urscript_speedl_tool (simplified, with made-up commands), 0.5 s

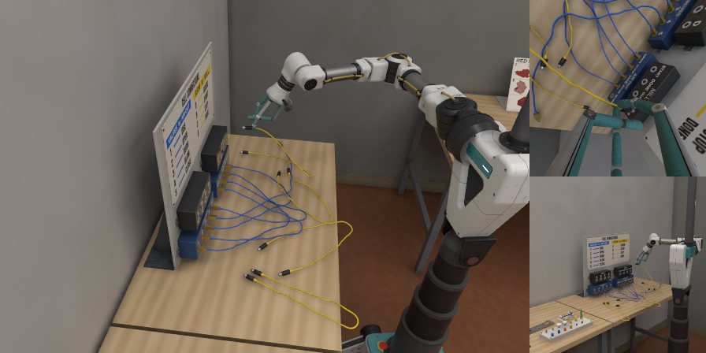R -13 813 1364, -50 87 2, -87 -50 2, 23, tips 0 41 169, 7 1 198, -7 1 198. Base. Camera 1052, 2 61 79, 100 -3 0

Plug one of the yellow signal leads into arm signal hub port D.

speedl(in_tool([0.221, 0.002, -0.002, 0.00, -0.05, 0.10]), a=5)
rq_move(192)
set_thumb([0.000, 0.000, 0.000])
set_index([0.000, 0.000, 0.000])
set_middle([0.000, 0.000, 0.000])
set_base([0.000, 0.000, 0.000])
